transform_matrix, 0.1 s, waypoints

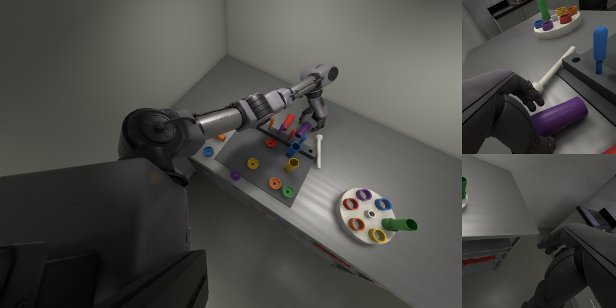R 486 -386 1139, 0 0 -100, 100 0 0, 96, tips 15 -12 123, 26 105 124, 5 106 125, -16 106 122, -40 102 103. L 596 434 891, -18 -15 -97, -64 77 0, 50, tips 15 -15 124, 23 -79 126, 5 -80 125, -11 -40 66, -27 -38 59. Base. Head 81 66. Camera 169 59 1530, 6 40 -91, 99 -15 0
right matrix: 0.000 1.000 0.000 0.486 1.000 0.000 0.000 -0.386 0.000 0.000 -1.000 1.139; gripper: 0.096; thumb: 0.015 -0.012 0.123; index: 0.026 0.105 0.124; middle: 0.005 0.106 0.125; ring: -0.016 0.106 0.122; little: -0.040 0.102 0.103
left matrix: -0.750 -0.636 -0.179 0.596 -0.619 0.771 -0.146 0.434 0.231 0.002 -0.973 0.891; gripper: 0.050; thumb: 0.015 -0.015 0.124; index: 0.023 -0.079 0.126; middle: 0.005 -0.080 0.125; ring: -0.011 -0.040 0.066; little: -0.027 -0.038 0.059
base: 0.000 0.000 0.000
head: 1.422 1.153

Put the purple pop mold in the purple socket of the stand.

left matrix: -0.759 -0.628 -0.175 0.595 -0.610 0.778 -0.149 0.435 0.230 -0.007 -0.973 0.885; gripper: 0.038; thumb: 0.015 -0.021 0.124; index: 0.022 -0.072 0.126; middle: 0.005 -0.072 0.125; ring: -0.012 -0.041 0.065
base: 0.000 -0.001 0.001
